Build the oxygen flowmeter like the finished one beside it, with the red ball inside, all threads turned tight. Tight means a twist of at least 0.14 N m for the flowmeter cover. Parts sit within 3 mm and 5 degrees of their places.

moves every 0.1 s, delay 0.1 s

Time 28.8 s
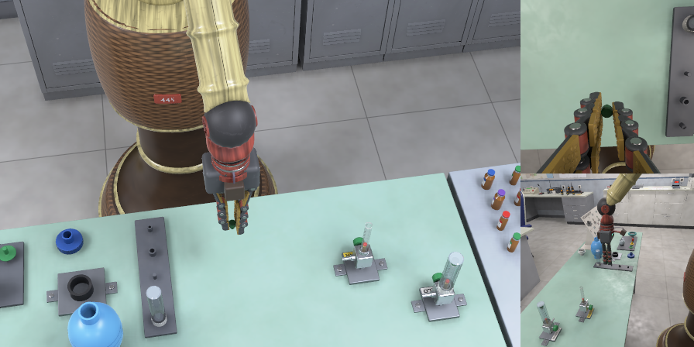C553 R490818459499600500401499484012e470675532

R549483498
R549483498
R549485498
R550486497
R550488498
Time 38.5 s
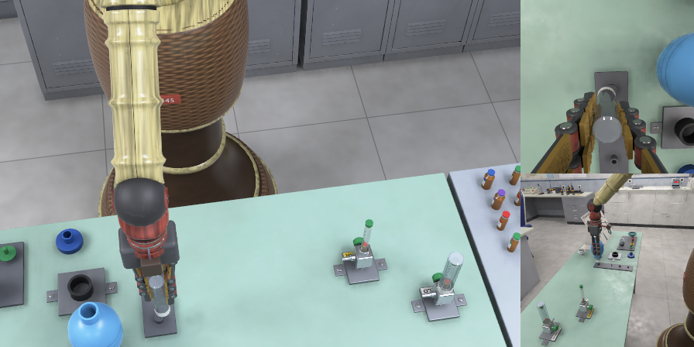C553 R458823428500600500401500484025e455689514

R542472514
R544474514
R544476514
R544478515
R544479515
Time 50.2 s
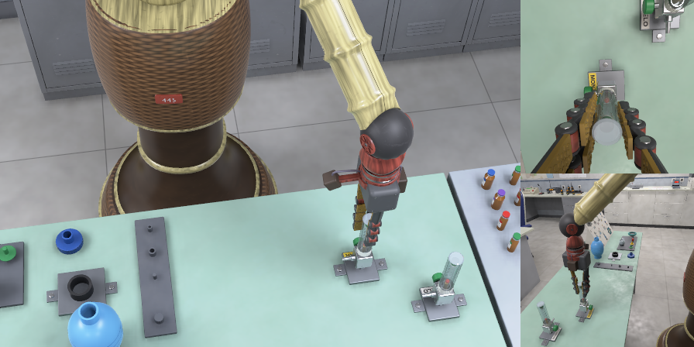C553 R550821455500600500504500400025e500691527

R498498501500556500500
R498498501500556500500
R498498501500557500500
R498498501500557499500
R498498501500557499500
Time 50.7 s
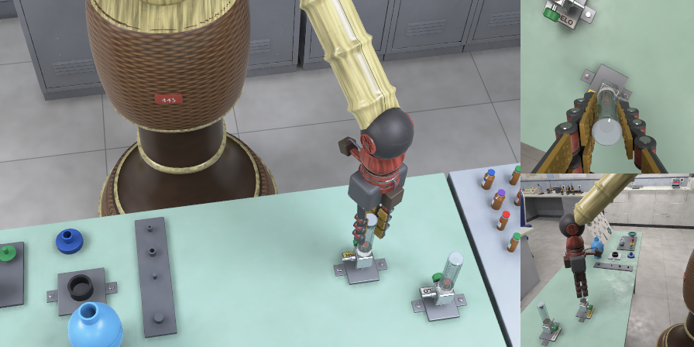C553 R550821455500600500416500446025e500691528

R498498501500557499500
R498498501501557499500
R498498501500557499500
R498498501500557499500
R499498501500556499500
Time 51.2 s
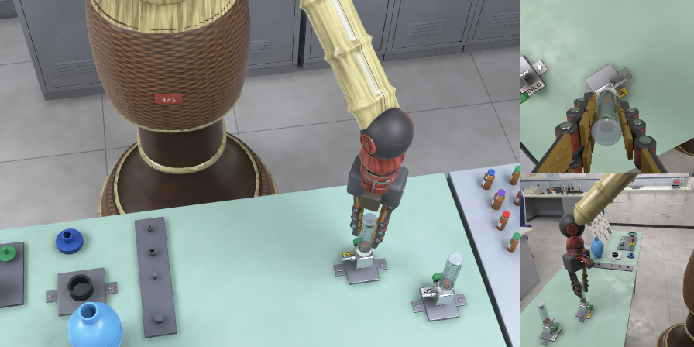C553 R549821455500600500411500546025e500691528

R499498501500556499500
R499498501500557499500
R498498500500557499500
R498498500500556499500
R498498500499556499500
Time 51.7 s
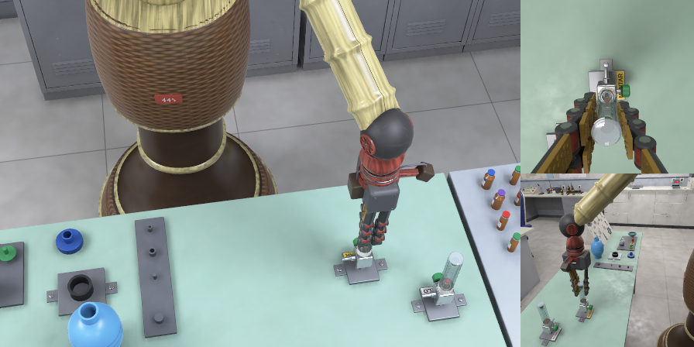C553 R549821455500600501495499600025e500692527

R498498500500556500500
R498498500500552500500
R498498500500533500500
hold
R498498500499502500500
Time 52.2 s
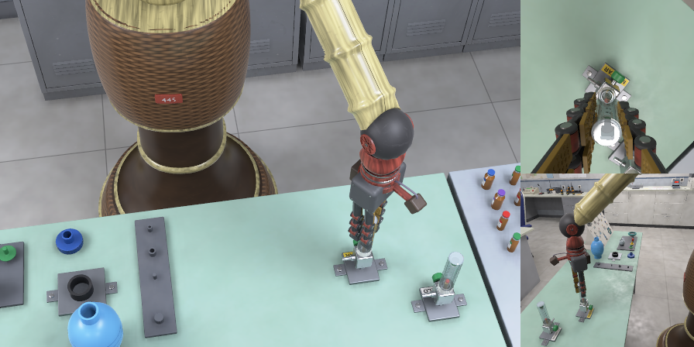C553 R550821455500600500569500572025e500692527

hold
hold
R498498500500499500510
R498498500500499500508
hold
hold
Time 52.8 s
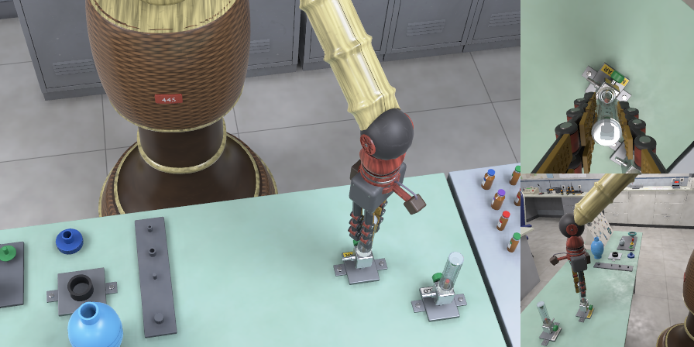C553 R550821455500600501569500572025e500692527

hold
hold
R499498502499496500500
R499498502499477500500
R499498502500456500500
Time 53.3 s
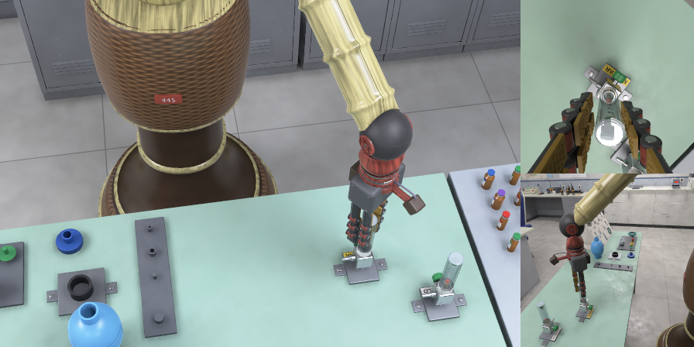C553 R549821455500600500568500573033e500692527

R499498501500446500500
R499498500500444500500
R499498501500444501500
R499498501499444501500
R499498501499444500500
